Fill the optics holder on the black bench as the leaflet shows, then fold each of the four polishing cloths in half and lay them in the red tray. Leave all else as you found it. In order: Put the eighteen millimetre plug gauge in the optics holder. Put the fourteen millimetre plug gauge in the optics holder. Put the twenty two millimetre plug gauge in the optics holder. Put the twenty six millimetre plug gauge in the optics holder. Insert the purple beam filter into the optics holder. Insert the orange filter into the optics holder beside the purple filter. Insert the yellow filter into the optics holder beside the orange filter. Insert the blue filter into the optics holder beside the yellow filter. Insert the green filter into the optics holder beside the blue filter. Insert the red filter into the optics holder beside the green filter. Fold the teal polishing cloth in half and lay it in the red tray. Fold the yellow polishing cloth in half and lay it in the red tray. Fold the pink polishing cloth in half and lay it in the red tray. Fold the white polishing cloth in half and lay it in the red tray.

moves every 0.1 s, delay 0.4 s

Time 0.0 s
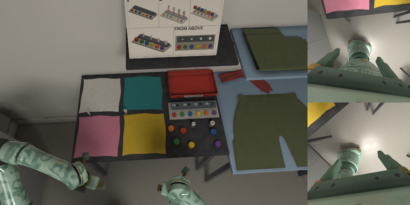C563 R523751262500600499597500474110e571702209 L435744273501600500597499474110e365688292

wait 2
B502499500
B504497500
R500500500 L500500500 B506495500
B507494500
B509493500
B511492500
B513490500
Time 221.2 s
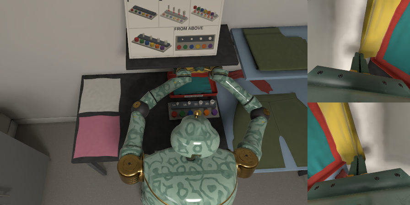C563 R587767451495557582497418557002e639751356 L538766450495557582503582443002e484747362

hold
hold
hold
hold
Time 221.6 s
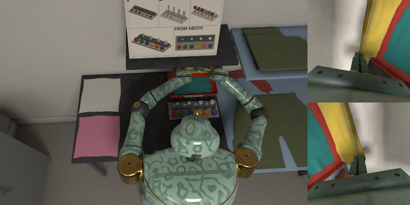C563 R587767451495557582497418557002e639751356 L538766450495557582503582443002e484747362

hold
R500502499499500500500 L499502498498500499500
R500506499498500500500 L499506498497500499500
R500510498496500499500 L500510498495500500500
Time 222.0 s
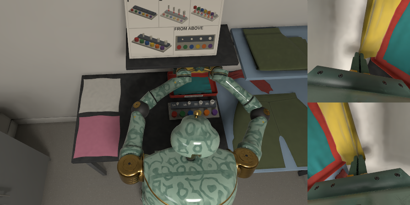C563 R587767451495557582497418557002e639751356 L538766450495557582503582443002e484747362

R501512496494500499500 L501512496494500500500
R501513491493500500500 L500512491493500500500
R501513487493500500500 L500512486492500499500
R501512485493500500500 L500512485492499500500e498502499
R501512486492500499500 L500512486493499500500
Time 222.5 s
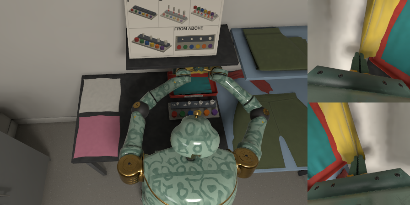C563 R587769451495560580496420560002e639751356 L538768449496560580504580440002e485748362

R501513486492500499500 L501512486493500500500
R501513486493500499500 L500513486493500499500
R501513486493501500500 L500512487493500500500
R501512486493500500500 L501512486493500500500
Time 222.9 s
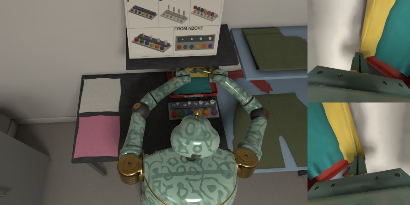C563 R587775446495568574496426567002e640752355 L539774445496569573504573432002e485749361

R501512487492500499500 L501513486492500500500
R501513487491500499500 L500513486491500499500
R500513487490500500500 L500513487490500500500
R500513486490500500500 L500513486490500500500
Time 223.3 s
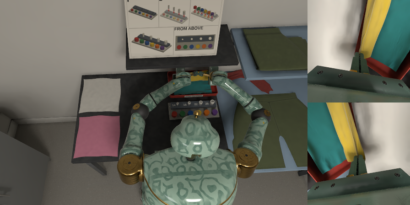C563 R587780442496574567495433574002e641752355 L539779440496574567505567426002e484752361

R501513486491500499500 L501513486490500500500
R501513486491500499500 L500513486490500499500
R501513485489500499500 L500512486489500499500
R501512485488500499500 L501512485488500500500
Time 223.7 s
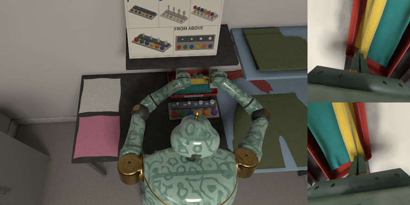C563 R588786435496583556495444583002e641752354 L539785434497583556505556417002e485754360

R501511486488501499500 L501511486488500500500
R501510487489501500500 L501510487490500500500
R500508490491500500500 L500507490492500499500
R500505493 L500505493495500500500
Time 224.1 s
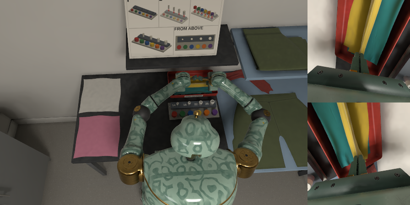C563 R588792430497590544494456590002e641752355 L539791428498590543506543410002e486755359

R500502497498500499500 L500502497497500500500
R500500498499500500500
hold
hold
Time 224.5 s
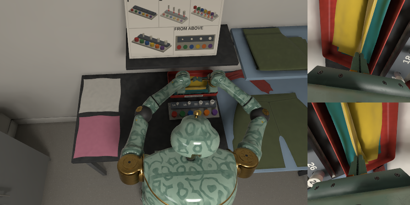C563 R588796425498595531495469595002e639752356 L540795423498595530506530405002e488756359

R501499498498500500500 L500498498499500500500
R501498496496500499500 L500498496497500500500
R500498494493500499500 L500498493493500500500
R500498492490500499500 L500498492491500500500
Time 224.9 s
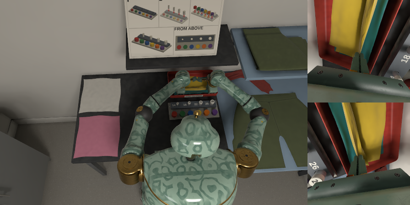C563 R588797424498596528494472596002e639752356 L540796422499596526506527404002e489756359

R501499490489501499500 L500498491490500500500
R501499490490501500500 L500499491491500500500
R500499493493500500500 L500499493493500500500
R500499495495500500500 L500500495496500500500
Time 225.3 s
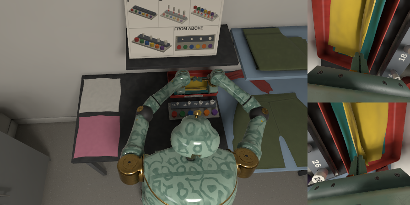C563 R589797423499597524494476597002e638751357 L540796421499597524506524403002e490755359

L500500497498500500500
L500499499
hold
hold
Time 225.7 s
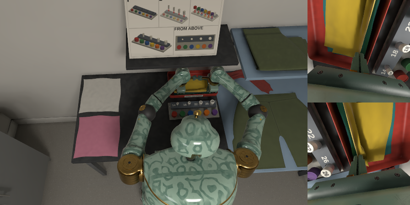C563 R589796419499600510495490599002e636749359 L540795418499599510506510401002e493752359

R500501499 L499501499
R500502499 L499502500
R500504500 L500504500
R500504500500499499500 L500504500500501499500
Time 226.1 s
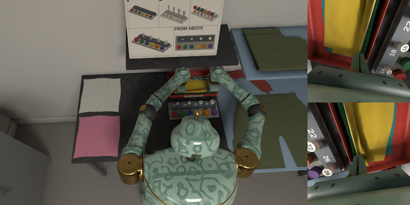C563 R589796419499600507495493600002e635748359 L540795417499600507506508400002e494752359

R500504500 L500504500
L499503500
R500501499
hold
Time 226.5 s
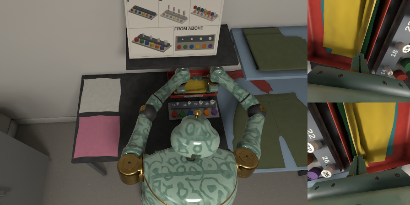C563 R589798419499600507495493600002e635749359 L540797417499600508506508400002e494752359

hold
hold
R500499501500500500511
R500499502
